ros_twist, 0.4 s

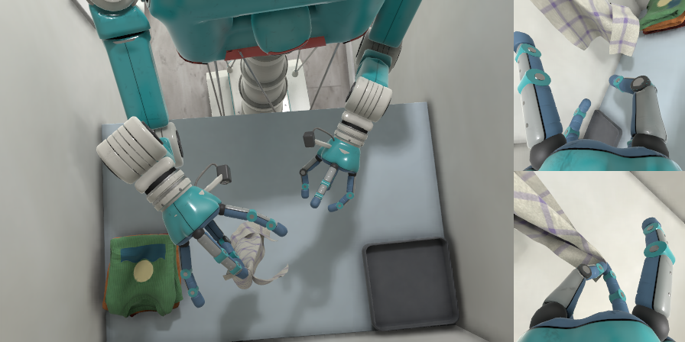R 532 -133 1346, 82 54 -18, 25 -5 97, 0, tips 0 6 120, 76 0 121, 0 9 127, -75 0 122. L 450 31 1107, 78 -52 -33, -59 -79 -14, 42, tips 0 28 123, 95 0 110, 0 -28 123, -96 0 109. Base. Camera 482 -100 1932, -13 2 -99, 16 99 0

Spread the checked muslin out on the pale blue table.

right_twist: {linear: {x: -0.013, y: -0.001, z: 0.000}, angular: {x: 0.00, y: 0.00, z: 0.30}}
right_gripper: {position: 0.000}
right_thumb: {thumb_x: 0.000, thumb_y: 0.000, thumb_z: 0.000}
right_index: {index_x: 0.000, index_y: 0.000, index_z: 0.000}
right_middle: {middle_x: 0.000, middle_y: 0.000, middle_z: 0.000}
right_ring: {ring_x: 0.000, ring_y: 0.000, ring_z: 0.000}
left_twist: {linear: {x: -0.011, y: 0.004, z: 0.006}, angular: {x: -0.07, y: 0.01, z: -0.03}}
left_gripper: {position: 0.042}
left_thumb: {thumb_x: 0.000, thumb_y: 0.000, thumb_z: 0.000}
left_index: {index_x: 0.000, index_y: 0.000, index_z: 0.000}
left_middle: {middle_x: 0.000, middle_y: 0.000, middle_z: 0.000}
left_ring: {ring_x: 0.000, ring_y: 0.000, ring_z: 0.000}
cmd_vel: {linear: {x: 0.000, y: 0.000}, angular: {z: 0.000}}
